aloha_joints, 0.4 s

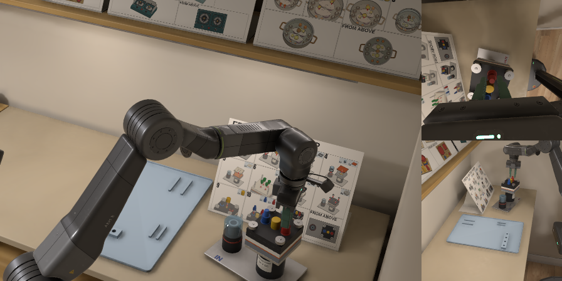R joints 46 48 53 0 79 52, 453 -503 215, 0 0 -100, -99 14 0, 24. Torso joints 533. Base. Camera -711 -540 1219, 81 17 -56, 23 -97 4
[0.806, 0.841, 0.919, 0.002, 1.376, 0.906, 0.22, 0.533, 0.000, 0.000, 0.000]

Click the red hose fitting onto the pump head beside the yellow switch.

[0.806, 0.728, 0.966, 0.002, 1.444, 0.906, 0.58, 0.533, 0.000, 0.000, 0.000]
